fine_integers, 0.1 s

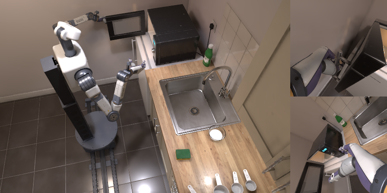R 486 -117 243, 39 91 -16, 85 -42 -31, 96, tips 15 -12 123, 21 106 124, 4 106 125, -13 107 122, -28 104 102. L 537 587 100, 44 -58 -68, -80 -60 0, 0, tips 14 -41 123, 23 -46 124, 4 -49 123, -13 -54 122, -28 -48 109. Base. Camera 12 -1254 1497, 24 53 -82, 89 -46 -3
48647,-11707,24279,-17277,-7801,-11904,9600,1492,-1201,12307,2112,10563,12425,394,10632,12533,-1256,10667,12163,-2815,10435,10223,53687,58718,9991,23200,-11609,10150,0,1366,-4144,12294,2272,-4564,12400,444,-4926,12328,-1275,-5393,12172,-2784,-4847,10915,0,0,0

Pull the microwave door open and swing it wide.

48596,-11691,24311,-17270,-7808,-11906,9600,1492,-1200,12307,2112,10562,12425,393,10631,12533,-1256,10666,12164,-2816,10434,10224,54310,61035,9889,23073,-11676,10009,0,2140,-6657,11121,1938,-3549,11918,461,-4630,12170,-1175,-4593,11772,-2775,-4844,10915,0,-5,4
